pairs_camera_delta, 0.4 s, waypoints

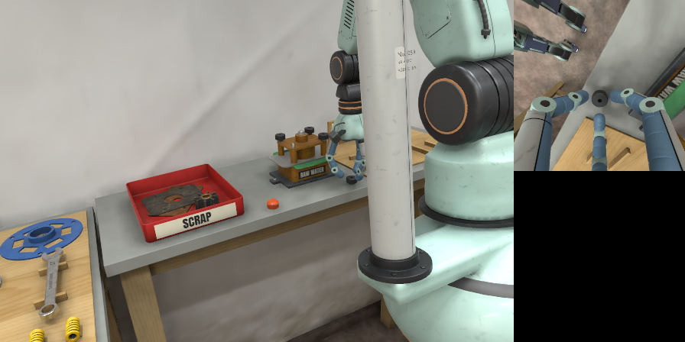R 231 2 942, 9 92 37, -39 -31 87, 36, tips 0 -26 146, 23 13 147, -23 13 147. Base. Camera 408, -9 -92 -38

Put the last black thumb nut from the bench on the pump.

position x=+1 y=+12 z=+5 rotation rx=+0.1 ry=+0.0 rz=+0.0 grip=+1 thumb thumb_x=+0 thumb_y=-1 thumb_z=+0 index index_x=+0 index_y=+0 index_z=+0 middle middle_x=+0 middle_y=+0 middle_z=+0 | base forward=+0 left=+0 turn_left=+0.0
